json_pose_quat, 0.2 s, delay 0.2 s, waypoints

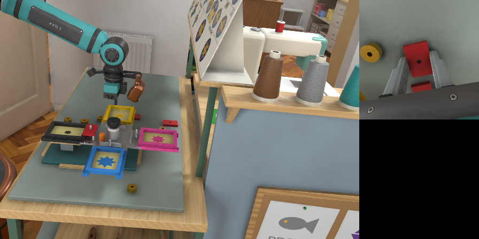R 695 -154 25, 0 0 -100, 23 97 0, 33. Camera 641 -1324 620, 22 86 -46, 97 -19 11
{"arm": {"position": [0.695, -0.154, 0.025], "rotation": [0.001, -0.113, -0.994, 0.000], "gripper": 0.033}}

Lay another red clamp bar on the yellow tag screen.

{"arm": {"position": [0.693, -0.164, 0.075], "rotation": [0.003, -0.114, -0.994, 0.000], "gripper": 0.023}}
